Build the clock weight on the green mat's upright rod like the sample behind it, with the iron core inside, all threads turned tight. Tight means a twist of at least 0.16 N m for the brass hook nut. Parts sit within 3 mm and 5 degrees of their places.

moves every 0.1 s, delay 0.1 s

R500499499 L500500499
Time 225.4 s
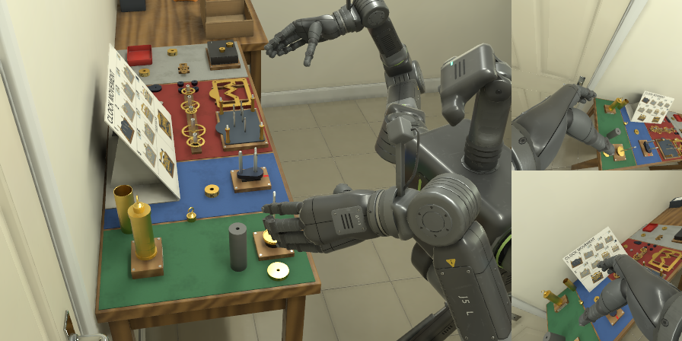C538 R518652558442551437427502568096t515488623i521606624m504606625r487607622l472604602e603692597 L516638408477552582594489533096t515512623i521394624m504394625r487393622l472396602e584675345

hold
Li501500500r500511501l500502501
R499499498 L499500498i502500500m501500500r500542494l502524507
Li502500500m502500500r502563467l506554496
Lr503551448l507561468
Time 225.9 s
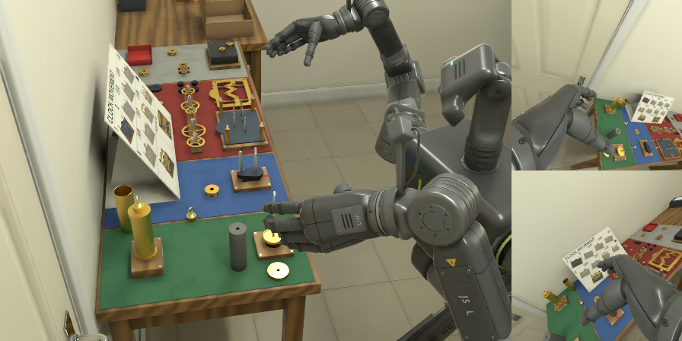C538 R519652558442551437427502568096t515488623i521606624m504606625r487607622l472604602e603692597 L516638409477552582594490533096t515512623i522395624m505394625r487423620l473411608e584675345

Ll505539455
Ll501511465
Ll500500486
Lt500499500m500501500r500499495l501500495
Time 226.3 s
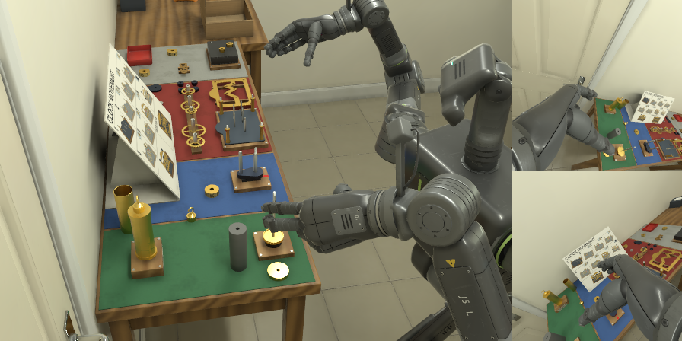C538 R518652558442551437427502568096t515488623i521606624m504606625r487607622l472604602e603692597 L516638408477552582594490533096t515512623i523394624m506394625r490461571l478462564e584675345

L498503501l501499496
L496508506500501500500i500503501l500499497
L492517514499502500500t500496501m500501500
L488525522498504501500t500497501
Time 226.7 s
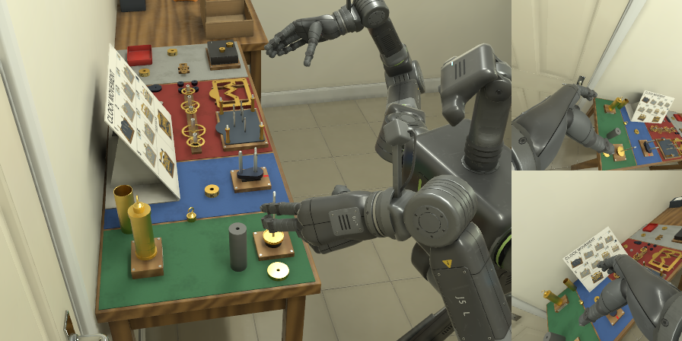C538 R519652558442551437427502568096t515488623i521606624m504606625r487607622l472604602e603692597 L516640410477552582594490532096t515511623i523396625m506395625r490460566l479461560e583676345

L484532528497504501500t500496501i501502500
L483536531497505501500t500493502i500503501m500502501r500500499l500500499
L482538533497505501500t500496500i500503500m500503500r499500500l501500500
L482538533497505502500i500504500m500505500r499500500
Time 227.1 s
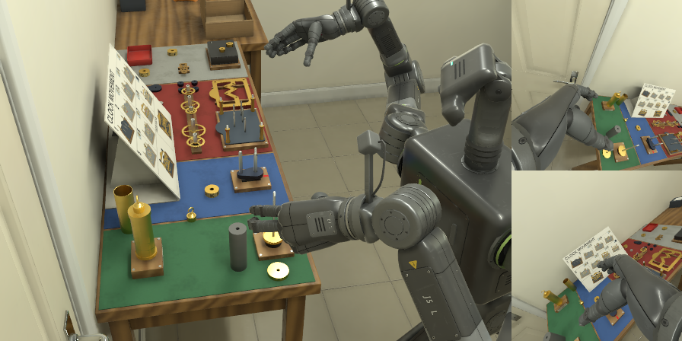C538 R518652558442551437427502568096t515488623i521606624m504606625r487607622l472604602e603692597 L510652421482555581596492527092t515505625i524399626m506396626r490460566l478461559e579682347

L482537532497504502500t500498499r500500501
L483536531498504501500t500498500i500504500m500505500
L483537532498505501500t500496500i500504500m500505500
L483538533497505501500t500496500i500504500m500505500
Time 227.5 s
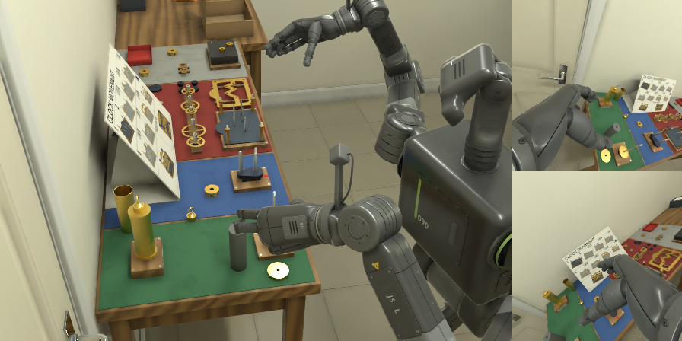C538 R518652558442551437427502568096t515488623i521606624m504606625r487607622l472604602e603692597 L504667434486558580598495521084t515502624i523404626m506402625r490460567l479461560e572689352

L483537532497505502500t500495500i500504500m501505500
L483537532497504501500i500504500m501505500
L482538532497504501500t500496500i500504500m500505500e485515518
L483537533497504501500t500496500i500504500m500505500
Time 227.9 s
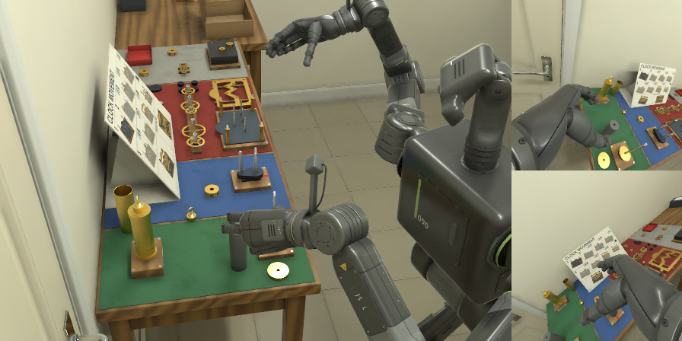C538 R518652558442551437427502568096t515488623i521606624m504606625r487607622l472604602e603692597 L498682448490561579599497515073t515497624i523410626m507408625r490460567l479461560e566696359

L483537532497505502500t500495500i500504500m500505500
L484536531498504502500i500501500m500502500r500500499
L486535527498503501500t500487500i500506500m500506499r500500497l500499498
L491532522499502500500t500498500i500502500m500503500r500500499l500499500
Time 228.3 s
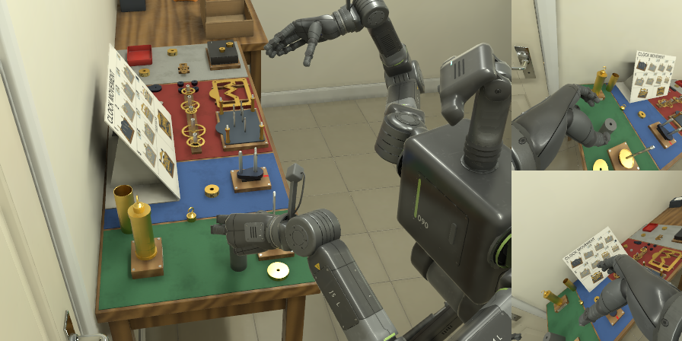C538 R518652558442551437427502568096t515488623i521606624m504606625r487607622l472604602e603692597 L491696460493564577600500509063t515492624i523413626m506413625r490460566l479461560e561702367

L495527515t500497500i500502500l499500500
L498522509t500503500i500501500m500501501r500500501l500501501
L499514504500500501500t500502500m500501500r500500501
L500507501l501500500
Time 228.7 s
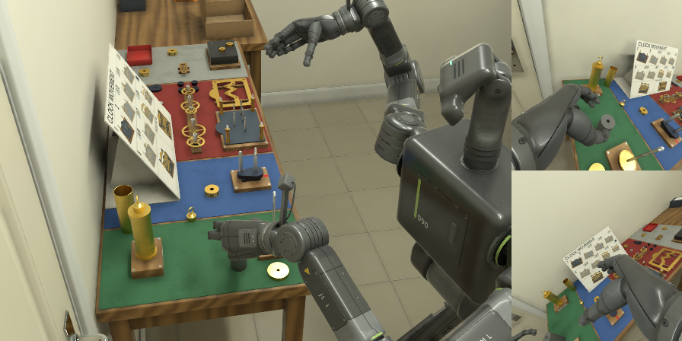C538 R518652558442551437427502568096t515488623i521606624m504606625r487607622l472604602e603692597 L490706466494564577600500508056t515488625i523417626m506417626r490460566l478461560e559708372

R500499499 L500502500
hold
hold
hold
hold
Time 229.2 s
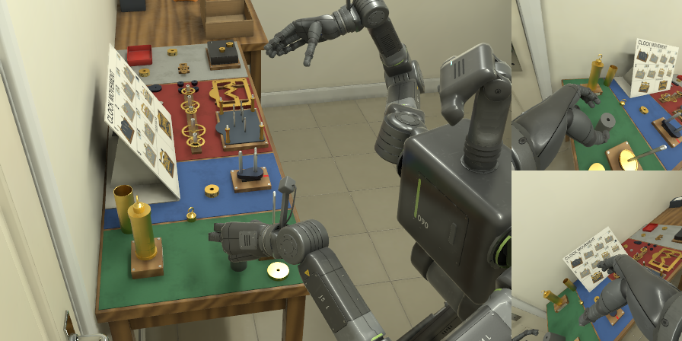C538 R518652558442551437427502568096t515488623i521606624m504606625r487607622l472604602e603692597 L490708467494564576600500507057t515489624i523417626m506417625r490460566l479461559e559709372

hold
hold
L500499498
hold
hold
L500499498
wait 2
L499504502t500499500m500501500
L499508506t500498500i500502500m500502500
L499514511t500496500
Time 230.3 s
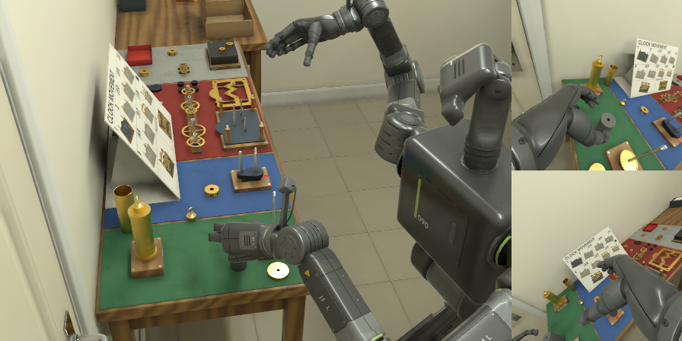C538 R518652558442551437427502568096t515488623i521606624m504606625r487607622l472604602e603692597 L489708467494564576600500507056t515489624i523417626m506418625r490460566l479461559e559710372

L499516514t500498500m500502500e497507509
L499518514t500497500i500502500m500502500
L499517513t500491499i500505499m500505499r500499498l500500498
L499514509t500499500i500501500m500501500r500499500l500500501
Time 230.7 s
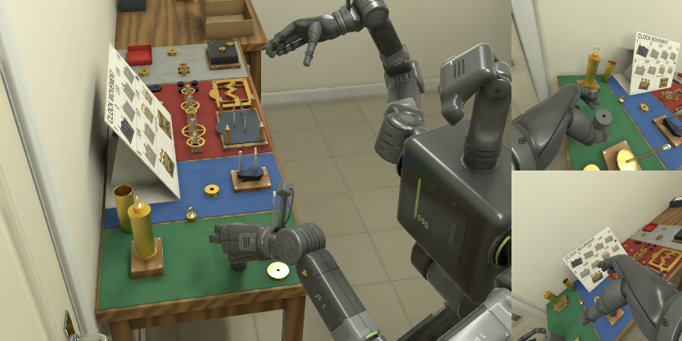C538 R518652558442551437427502568096t515488623i521606624m504606625r487607622l472604602e603692597 L489715472494564576600500507050t515485624i523420626m506420625r490460566l479461559e558712375

L500512504t500493499i500504499m500504499r500500499l500500499
L499508500t500500501i500502500m500501500r500500501l500500501
L500505499t500497500i500505500m500504500
Lt500497501m500504501r500500501
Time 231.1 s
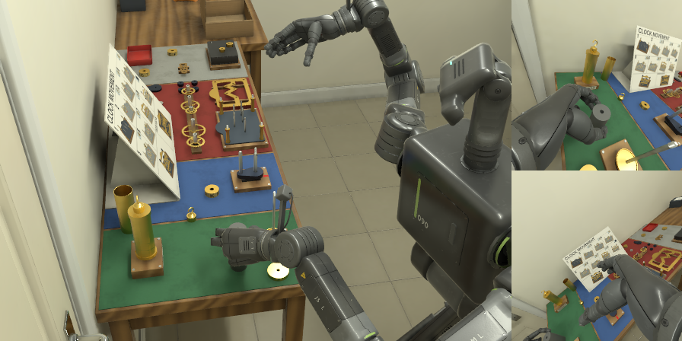C538 R518652558442551437427502568096t515488623i521606624m504606625r487607622l472604602e603692597 L489719475494564576600500507041t515480624i523424625m506424625r490459565l479461559e558715377

Lt500495500i500504501
Li500504500m500505500
Li500501499m500502499
Lt501485496i500507498m500507497r500500498l500500499
Lt502472491i499513497m499513496r500500497l501500497
